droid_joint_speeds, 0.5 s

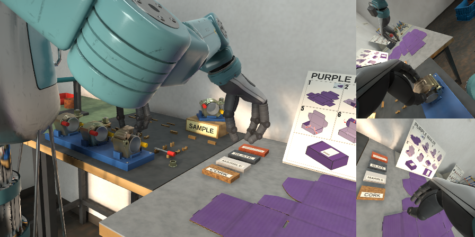R joints 52 29 -65 99 23 -78 61, 523 -117 148, 0 0 -100, 100 0 0, 17, tips 15 31 124, 21 63 126, 4 63 126. L joints 59 55 -99 130 26 -49 46, 315 126 103, -5 1 -100, -68 74 4, 40, tips 15 -18 124, 23 -73 125, 6 -73 125. Torso joints 400. Base. Camera 229 -661 335, 26 93 -25, 97 -25 6

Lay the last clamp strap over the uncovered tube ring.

[0.00, 0.00, 0.00, 0.00, 0.00, 0.00, 0.00, 0.82, 0.000, 0.000, 0.000, 0.000, 0.000, 0.000, 0.000, 0.000, 0.000, -0.08, 0.03, -0.01, -0.05, -0.12, 0.13, -0.02, 0.74, 0.000, 0.000, 0.000, 0.000, 0.000, 0.000, 0.000, 0.000, 0.000, 0.000, 0.000, 0.000, 0.000]
